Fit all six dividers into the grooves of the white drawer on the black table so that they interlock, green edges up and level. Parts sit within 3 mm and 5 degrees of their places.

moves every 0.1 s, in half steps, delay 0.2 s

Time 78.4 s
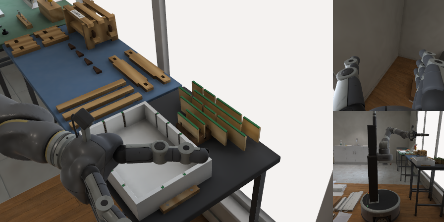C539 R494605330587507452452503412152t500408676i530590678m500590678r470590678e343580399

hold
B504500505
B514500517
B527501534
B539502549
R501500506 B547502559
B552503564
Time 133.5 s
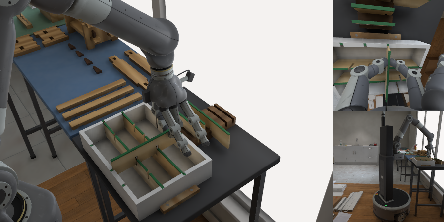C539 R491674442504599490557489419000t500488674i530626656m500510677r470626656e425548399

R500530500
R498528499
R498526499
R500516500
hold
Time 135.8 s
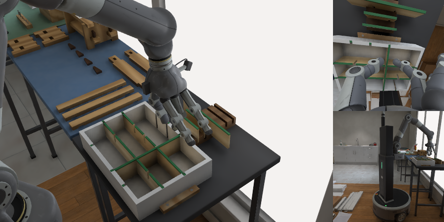C539 R492665445508600495567491426023t500476676i530625657m500522678r470625657e421546394

R522488554513440482500
R523492555507440485500
R525498557500440487500
R525502557494442491500
R525506557488442496500
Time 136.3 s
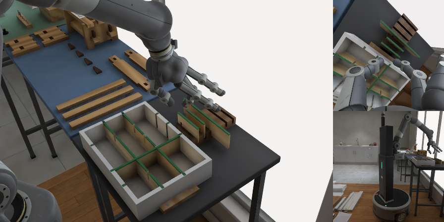C539 R498660461519597515595486472023t500476676i530625657m500522678r470625657e422545392

R525510557482444501500
R523512555479446504500
R523516553481448505500
R520530546485452506500
R517542538488462506500
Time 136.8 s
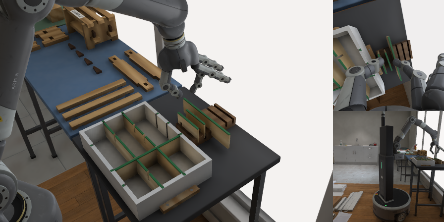C539 R505662476513599511595485529023t500476676i530625657m500522678r470625657e434553403

R510546520493480502500
R502536507499494502500
R498516499
hold
R500500500501500498500
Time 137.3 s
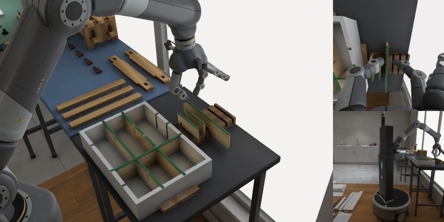C539 R508672484506600504583493555023t500476676i530625657m500522678r470625657e444564413

hold
hold
R500512500t500503500m500498500e510504497
R500526500t500505500m500496500
R501532498t500505500
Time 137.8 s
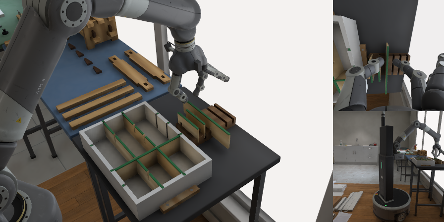C539 R508673484506600504583492555023t500476676i530625657m500522678r470625657e444564413

R500530500t500505500m500496500
R500526500t500505500m500496500
R500524500t500505500m500496500
Rt500505500m500496500
Rt500505500m500496500
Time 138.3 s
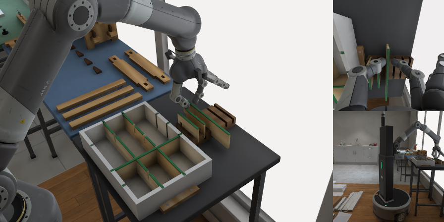C539 R508680484506600504583492555012t500482676i530625657m500517678r470625657e447567414

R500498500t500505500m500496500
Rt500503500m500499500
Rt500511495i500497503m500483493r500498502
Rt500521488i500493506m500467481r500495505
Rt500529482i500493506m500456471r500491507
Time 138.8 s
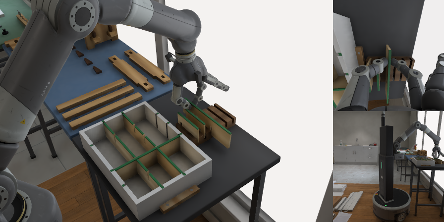C539 R508682484506600504583492555003t500487677i530625657m500514678r470625657e447567414

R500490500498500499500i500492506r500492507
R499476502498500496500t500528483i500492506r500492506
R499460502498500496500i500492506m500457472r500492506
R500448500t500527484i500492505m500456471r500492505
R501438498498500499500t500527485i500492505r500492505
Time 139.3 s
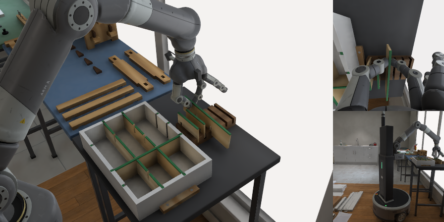C539 R508680484508600504583492555000t500490674i530615665m500512677r470615665e446566414

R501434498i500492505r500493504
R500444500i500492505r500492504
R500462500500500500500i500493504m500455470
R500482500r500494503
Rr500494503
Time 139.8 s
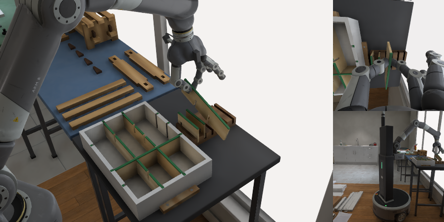C539 R508664484509600503583491555000t500490674i530603673m500512678r470603672e442562411

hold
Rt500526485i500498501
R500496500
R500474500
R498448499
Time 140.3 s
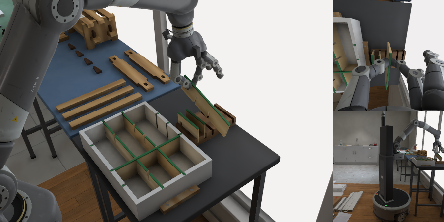C539 R508661484509600503583491555000t500490674i530599675m500512678r470596676e441561411

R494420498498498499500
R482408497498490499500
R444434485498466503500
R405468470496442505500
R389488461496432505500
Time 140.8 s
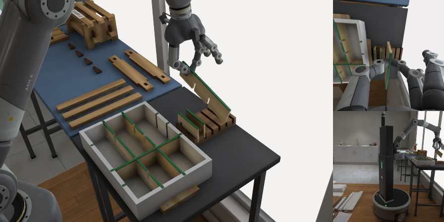C539 R507648484509600503582490557000t500490674i530597676m500512678r470595676e437557408

R390496456498430503500
R397500454498430503500
R402500450498430503500
R408500450499430504500
R414500447499428504500
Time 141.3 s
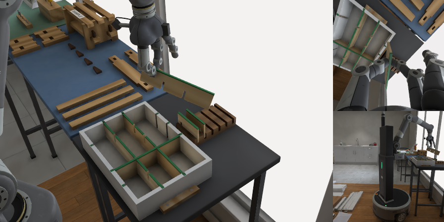C539 R479641473504600506532493595000t500490674i530597676m500512678r470595676e422545391

R423500449502428504500
R429504451502432504500
R442518458500438503500
R455536466502448501500
R476546482502470501500
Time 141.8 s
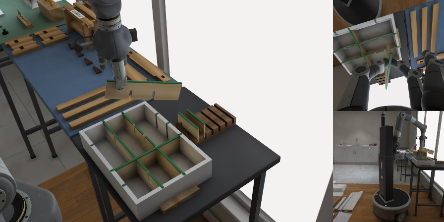C539 R456641459497600508466492594000t500490674i530597676m500512678r470595676e406539377

R492544494t500526486i500499500m500455469r500499500
R500528500
hold
Ri500498500
hold
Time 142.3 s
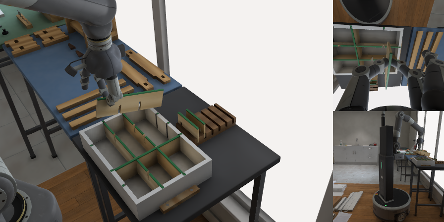C539 R449651455495600507443491582000t500490674i530596676m500512678r470594676e404539375

R500502500
R497512498500500503500
R494522495498498506500
R494526495496498505500
R494526495496500505500
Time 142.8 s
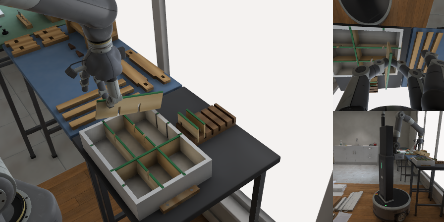C539 R449653454493600507444490582000t500490674i530594676m500512678r470594676e404539376

R492526494496500505500
R494528495496500505500
R494528495496500505500
R494528495495498506500
R494526495497498508500
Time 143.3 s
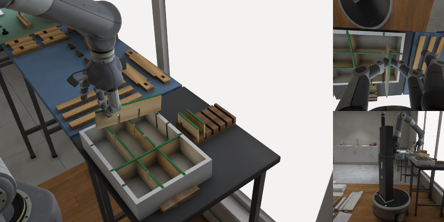C539 R447661453489599504444491582000t500490674i530594676m500512677r470594676e409540379

R494524495498500506500
R495516496498500503500t500525486m500454468
hold
hold
hold
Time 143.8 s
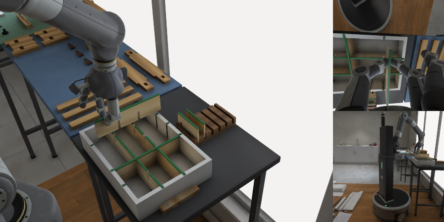C539 R445666452485599501443491582000t500490674i530594676m500512677r470594676e412541382

R500490500504500495500
R498482499510502487500
R495478496512502484500
R494482495509500484500
R490492487506500489500
R485504476505500494500
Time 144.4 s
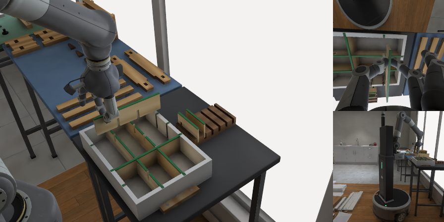C539 R445663451493599507443490582000t500490674i530594676m500512677r470594676e406539377

R483510472
R485510476
R491506488
R498502496
hold
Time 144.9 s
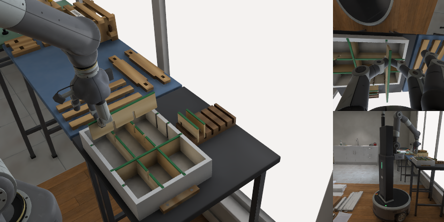C539 R442664447499599511443490582000t500490674i530594676m500512677r470594676e398538371

hold
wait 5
Rt500525487i500512494m500454467r500514493
Ri500518490r500518490
Ri500518490r500518489
Ri500517488r500517488
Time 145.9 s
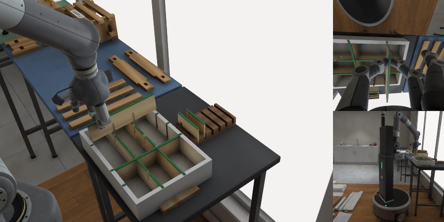C539 R441664446499599511443490582000t500490674i530596675m500512677r470597675e398538371

Ri500513490r500514490
Ri500510492r500510492
Rr500506495
Ri500504497
hold
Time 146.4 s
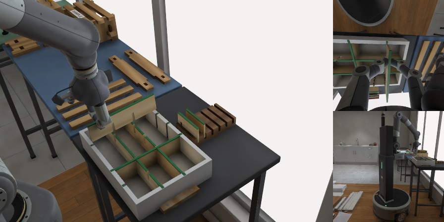C539 R441664446499599511443490582000t500490675i530621659m500512677r470624658e398538371

hold
R504506498501502506500
R508514496503502510500
R507514498502500507500
R501510498
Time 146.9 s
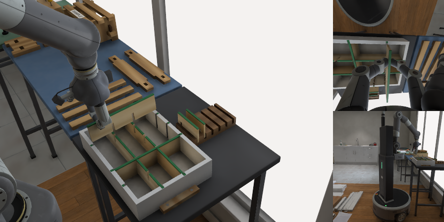C539 R441665445497599511443489582000t500490675i530626656m500512677r470626656e399538371

R498508499
R500508500
R500510500499500502500
R500512500
R502508501
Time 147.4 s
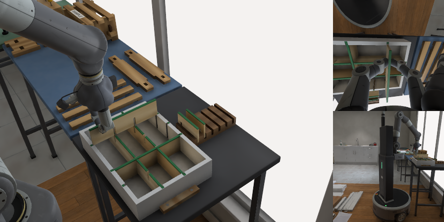C539 R442668445494599512444487582000t500490675i530626656m500512677r470626656e401538373

R500502500
hold
hold
hold
R500512500
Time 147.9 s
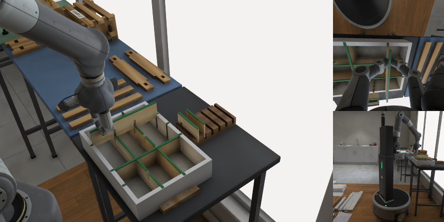C539 R442670445493599511444487582000t500490675i530626656m500512677r470626656e403539374

R498526499
R498532499
R500530500502500501500
R500530500
R500530500
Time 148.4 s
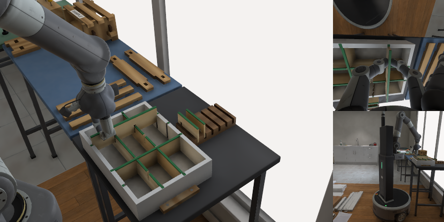C539 R442675445493599511444487582000t500490675i530626656m500512677r470626656e406539377

R500528500
R500526500
R500516500
hold
hold
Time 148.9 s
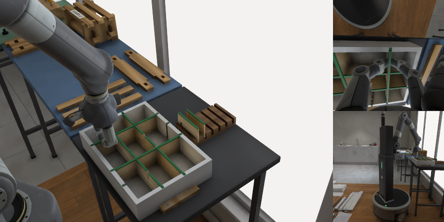C539 R442683445492599512444486582000t500490675i530626656m500512677r470626656e411540382

R500500500t500519491i500501500m500463478
R500498500t500507497m500486494
Rt500499500i500499500m500501500
Rt500498500i500500499m500502500
Rt500497500i500503497m500502500
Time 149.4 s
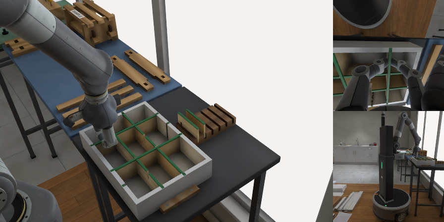C539 R442683445493599512444486582000t500489675i530626656m500513678r470626656e412540382

Rt500496499i500504496m500503499
Rt500491500i500505495m500506499r500499501
Ri500503497m500505500
R500492500t500494501i500503497m500502501
R500470500
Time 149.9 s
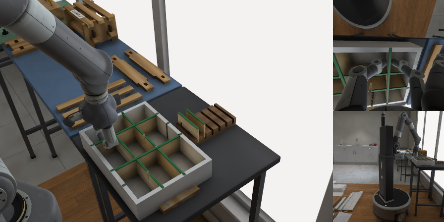C539 R442683445493599512444486582012t500483675i530624658m500518677r470626656e411540382

R501446498
R504424501500504500500
R520422507500514497500i500503498
R551440516503534492500
R578460527507550490500i500501499
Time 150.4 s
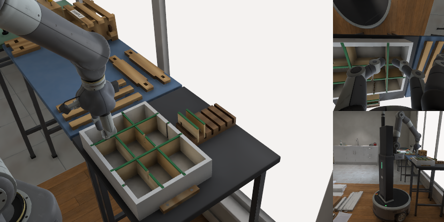C539 R443669445494599513446486583017t500479675i530624658m500519678r470625657e404539375

R590476531510560490500
R593486530511562488500
R594490531512562491500
R596494533511562498500
R596498533506562505500
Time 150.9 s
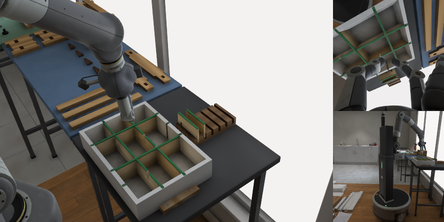C539 R465661453511598519492482598017t500479675i530625656m500519678r470625657e405539375

R596502533502560511500e575520547
R593506533496558515500e584530551
R590508531492556517500e584538559
R587510531491554518500e580546566
R583516530489550517500e578554567
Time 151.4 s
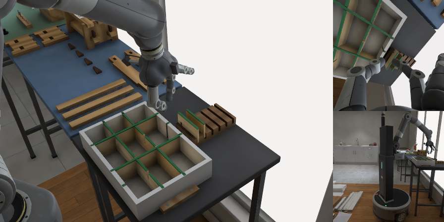C539 R491661462511599513549484585017t500479675i530625657m500519678r470625657e423544387

R575530527489546514500
R557540521490536510500
R530544510495518504500
R509536502498506499500
R500516500501500498500
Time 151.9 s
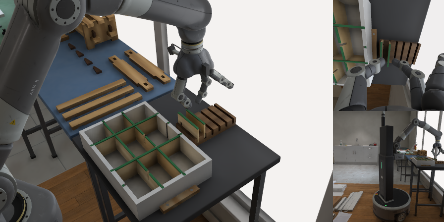C539 R511668469499600500581501558017t500479675i530625657m500519678r470625657e444559405

hold
R500500500
hold
hold
R500514500500502500500m500498499
R502530501t500506498i500497502m500490496r500498502
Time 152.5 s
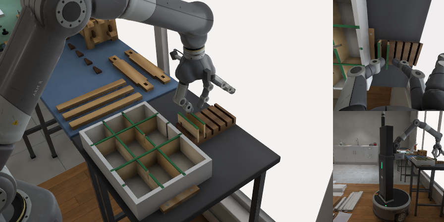C539 R511672469500600500582500558017t500479675i530625657m500519678r470625657e446562407

R502534501t500502500i500499500m500498500r500499500
R500528500t500506498i500498502m500490497r500498501
R498524499t500500501i500502498m500503502r500501499
R500522500t500505498i500498502m500492497r500502498
R500512500t500498501i500501499m500505502r500505496
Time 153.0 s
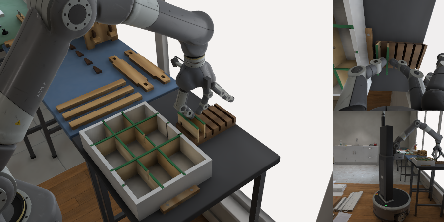C539 R511679469500600500582500557006t500483674i530624658m500512676r470620661e448564408

R500502500t500498501r500505496
Rt500497502m500507502
Rm500503501
Rr500501499
Rt500504500m500496500
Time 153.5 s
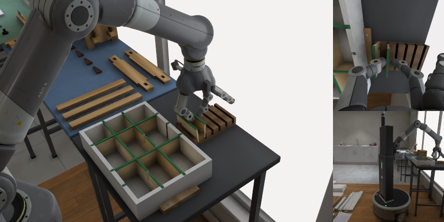C539 R511681469500600500582500557011t500482676i530624657m500516678r470624657e448565409

Rt500505500m500495500
Rt500505500m500495500
Rt500505500m500495500
Rt500502500m500498500
Rt500511495i500497502m500483492r500497502
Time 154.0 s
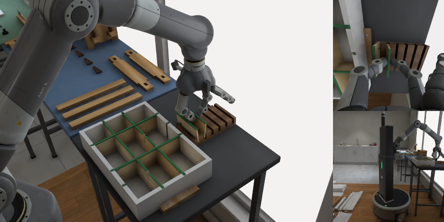C539 R511681469500600500582500557004t500485676i530624657m500513678r470625657e448565409

Rt500521488i500493506m500467480r500494505
Rt500530482i500492506m500456470r500493506
Ri500492506r500492506
R500492500504500495500t500528484i500492506r500492506
R498482499508500489500i500492505r500492506
